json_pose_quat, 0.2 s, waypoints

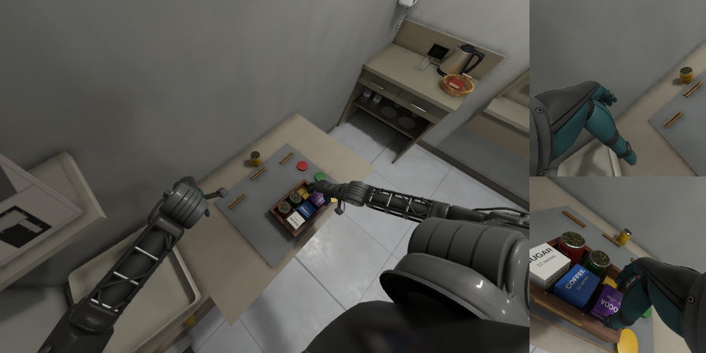R 280 -452 106, 0 0 -100, 100 -2 0, 68, tips 15 5 124, 24 88 126, 6 88 126, -10 40 61. L 517 -50 357, 0 0 -100, -98 18 0, 96, tips 15 12 123, 21 -106 124, 4 -106 125, -13 -107 122. Base. Camera 207 -45 928, 34 -33 -88, -69 -72 0
{"right": {"position": [0.280, -0.452, 0.106], "rotation": [0.002, -0.713, -0.701, 0.001], "gripper": 0.068, "thumb": [0.015, 0.005, 0.124], "index": [0.024, 0.088, 0.126], "middle": [0.006, 0.088, 0.126], "ring": [-0.010, 0.040, 0.061]}, "left": {"position": [0.517, -0.050, 0.357], "rotation": [0.000, 0.642, -0.767, -0.001], "gripper": 0.096, "thumb": [0.015, 0.012, 0.123], "index": [0.021, -0.106, 0.124], "middle": [0.004, -0.106, 0.125], "ring": [-0.013, -0.107, 0.122]}, "base": [0.000, 0.000, 0.000]}

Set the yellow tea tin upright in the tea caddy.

{"right": {"position": [0.367, -0.444, 0.122], "rotation": [0.002, -0.717, -0.697, 0.000], "gripper": 0.071, "thumb": [0.015, 0.003, 0.124], "index": [0.024, 0.089, 0.126], "middle": [0.006, 0.090, 0.126], "ring": [-0.010, 0.040, 0.066]}, "left": {"rotation": [0.000, 0.647, -0.762, 0.000]}, "base": [-0.001, 0.000, 0.000]}
